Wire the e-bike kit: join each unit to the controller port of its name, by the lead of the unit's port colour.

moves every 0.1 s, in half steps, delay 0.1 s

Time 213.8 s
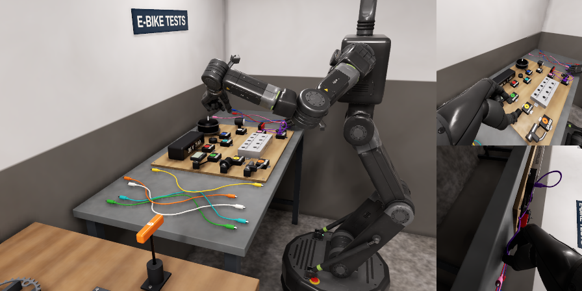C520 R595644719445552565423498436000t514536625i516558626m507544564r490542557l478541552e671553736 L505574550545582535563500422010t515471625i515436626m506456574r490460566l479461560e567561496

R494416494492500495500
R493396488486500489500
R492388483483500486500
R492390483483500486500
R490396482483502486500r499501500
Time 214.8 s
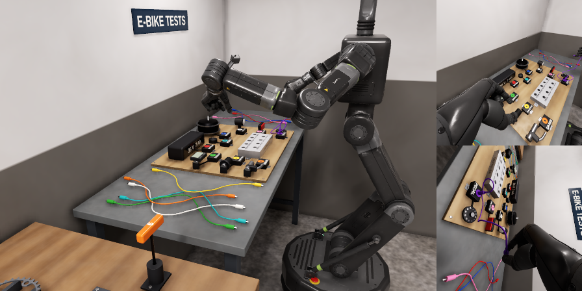C520 R592599712458576550421498438001t514536625i516558626m507545563r489543556l478542551e696531731 L505574550544582535563500422010t515471625i515436626m506456574r490460566l479461560e567561496

R489404484483502486500
R488398482481502485500
R488390478479502484500
R487382472476502482500
R485376457471502479500i503481493
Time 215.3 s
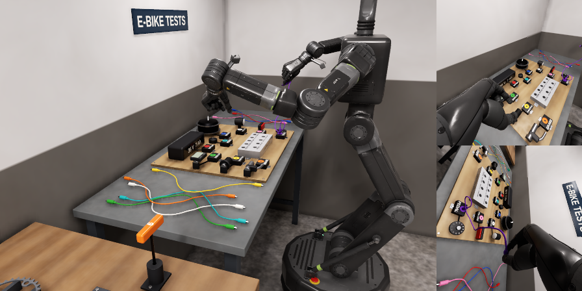C520 R589574706469587538420498440001t514536625i516558627m507545563r489543556l478542551e695528731 L505574550544582535563500422010t515471625i515436626m506456574r490460566l479461560e567561496

R483382434464502474500t503520493i504479492
R485418405460502470500t503523491i504476490
R488466383457502467500t503526489i504473488
R491518370462504471500t505529488i502470486e376544515
R495552371467504474500t508530486i503467483
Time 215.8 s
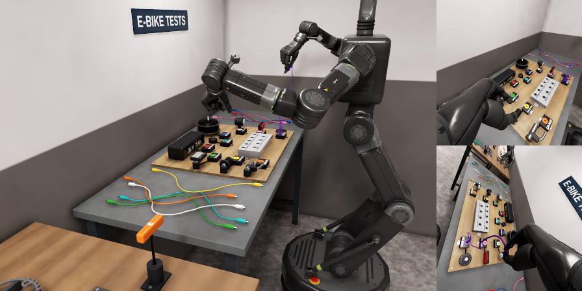C520 R587561679493600507419498442000t510538624i518558627m507545563r489543556l478542551e666541739 L505574551545582535563499422010t515471625i515436626m506456574r490460566l479461560e567561496

R499570376471502479500t509527488i503470485r500500499
R500578379470502481500t511528488i505469485
R500580381470502481500i505470486
R496580381470502481500t511531486i506468484
R489576381471502482500t509533484i506466482
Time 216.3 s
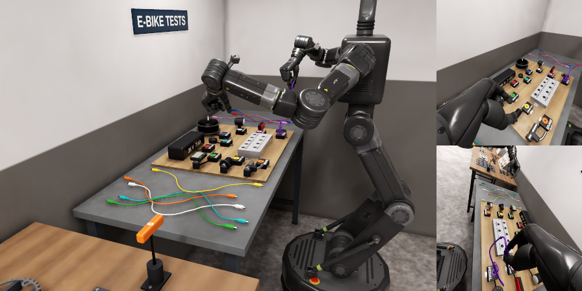C520 R587578652509598485418499443000t514537625i516558627m507545562r490543556l478542551e645555735 L505574550544582535563500422010t515471625i515436626m506456574r490460566l479461560e567561496

R472574384475504484500i507466482
R449570391476504485500
R424564401480504487500
R400552419485502490500t503532485
R380542435489504495500t501533484
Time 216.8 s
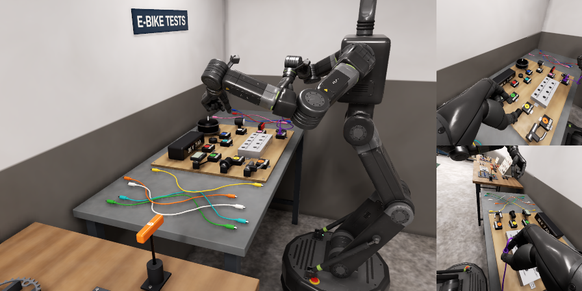C520 R573594625521592467416500445000t519537625i516558626m507545562r490543556l478542551e623574719 L505574550545582535563500422010t515471625i515436626m506456574r490460566l479461560e567561496

R367532452492504497500
R363532462
R369546468496504500500
R385564471
R413582480
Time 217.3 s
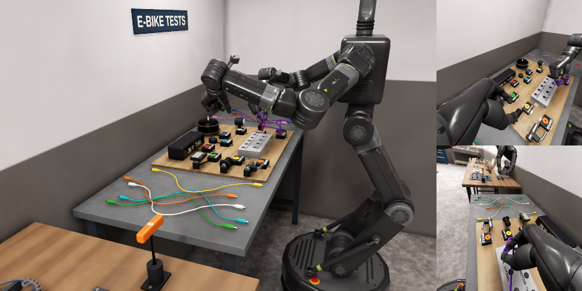C520 R542606614524589462415500447000t519537625i516558626m507545562r490543556l478542551e606578700 L505574550545582535563499422010t515471625i515436626m506456574r490460566l479461560e567561496

R443584489501502503500e483520453
R469572497e493518470
R483548501e497512482
R493524503t500532485i507467483
Rt499524490i505474489
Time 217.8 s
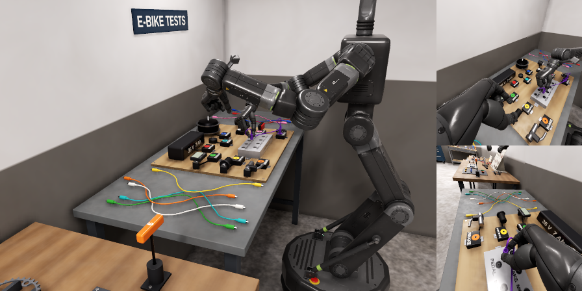C520 R534621612523590462415500448000t519537625i516558627m507545562r490543556l478542551e604582693 L505574550545582535563500422010t515471625i515436626m506456574r490460566l479461560e567561496

Rt498517494i503482493l500500499
hold
Rt498517494
Rl501500500
hold
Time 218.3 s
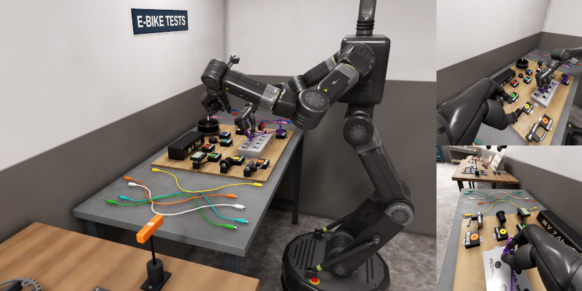C520 R533621612522590462415499448000t518537625i516558627m507545562r490543555l478542550e604582693 L505574550545582535563500422010t515471625i515436626m506456574r490460566l479461560e567561496

hold
hold
hold
R504498500
R506496502
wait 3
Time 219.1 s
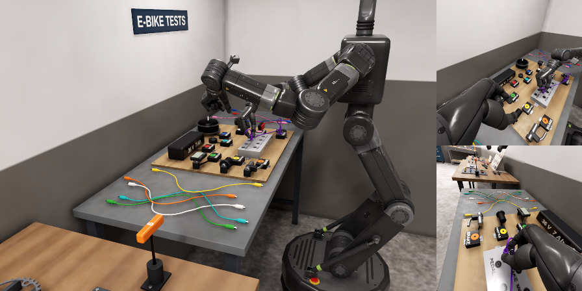C520 R534621612522590462414499448000t518537625i516558627m507545562r490543555l478542550e604582693 L505574550545582535563500422010t515471625i515436626m506456574r490460566l479461560e567561496

R506480513502500501500
R513458528503500502500
R520430546507502504500
R526414560509502504500t499519493i504480492
R526402567511500505500t499522492i504477491
R527400569511500505500t500525490i505474489
